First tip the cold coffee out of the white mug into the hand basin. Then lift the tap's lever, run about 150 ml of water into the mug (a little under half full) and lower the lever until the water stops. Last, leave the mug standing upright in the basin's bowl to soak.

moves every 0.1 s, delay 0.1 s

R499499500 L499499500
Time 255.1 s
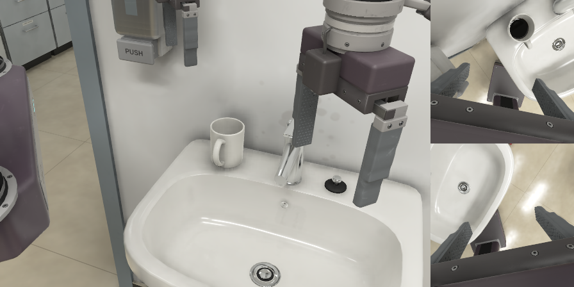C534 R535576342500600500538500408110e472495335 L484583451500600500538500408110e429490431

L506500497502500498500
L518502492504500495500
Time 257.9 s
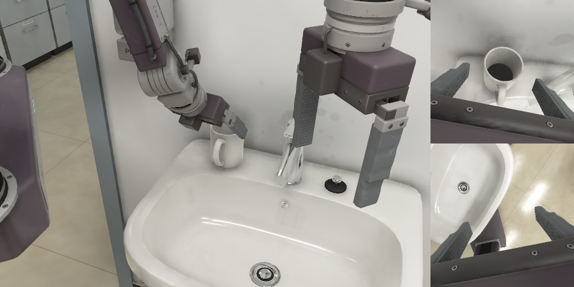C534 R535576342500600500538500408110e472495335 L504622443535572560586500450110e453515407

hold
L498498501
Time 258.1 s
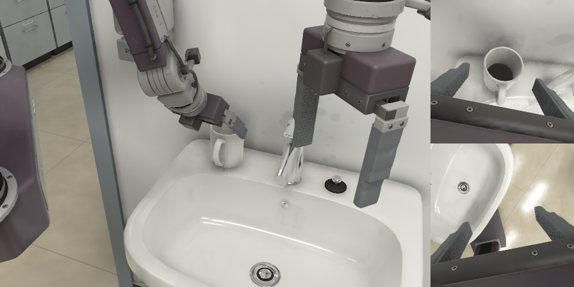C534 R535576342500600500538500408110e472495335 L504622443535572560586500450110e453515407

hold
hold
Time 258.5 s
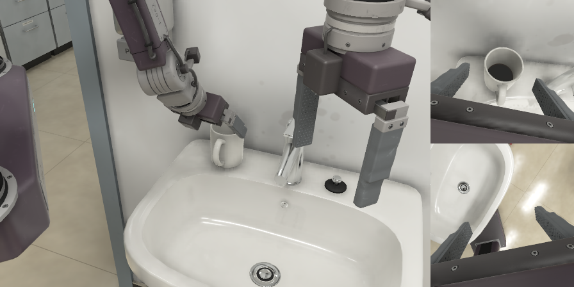C534 R535576342500600500538500408110e472495335 L504621444535572560586500449110e453514407

L508519516
L512527523
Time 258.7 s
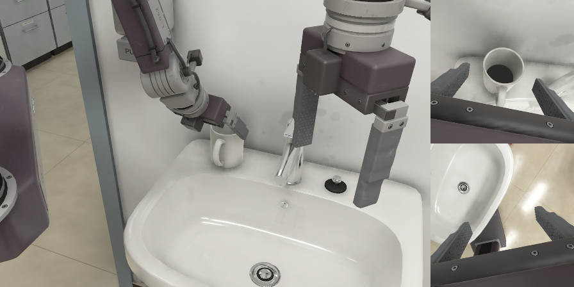C534 R535576342500600500538500408110e472495335 L506624446535572560586500450110e454516408

L514529525500500500500
L511524521
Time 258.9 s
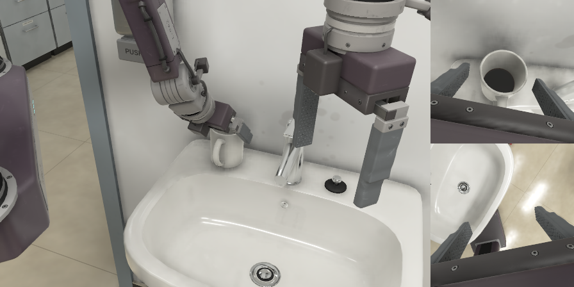C534 R535576342500600500538500408110e472495335 L509631451534572560587500450110e458522411

L506515514
L502506507
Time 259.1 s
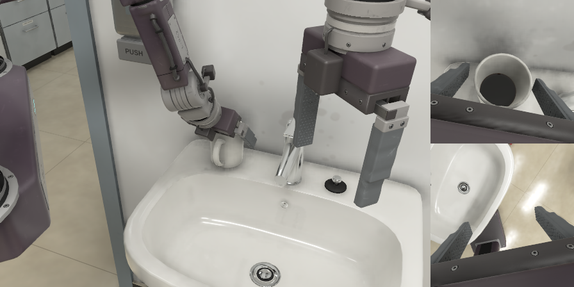C534 R535576342500600500538500408110e472495335 L511636455534573560587501450110e460528414

L500501502
hold
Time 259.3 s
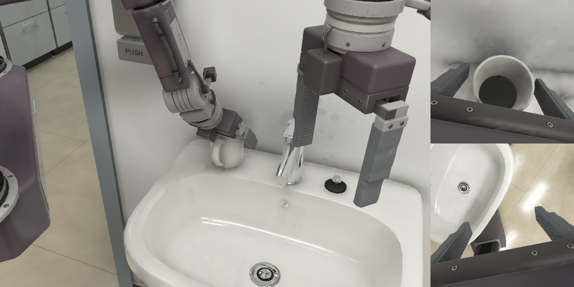C534 R535576342500600500538500408110e472495335 L512637456534572560586500450110e461529416

L499499500500500500460
L499499500500500500460
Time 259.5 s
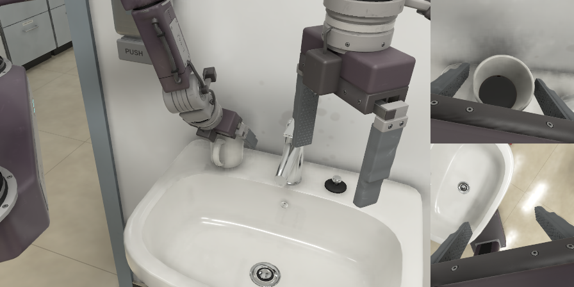C534 R535576342500600500538500408110e472495335 L512637456535572560586500450110e461530416

L499499500500500500460
L498499500500500500460
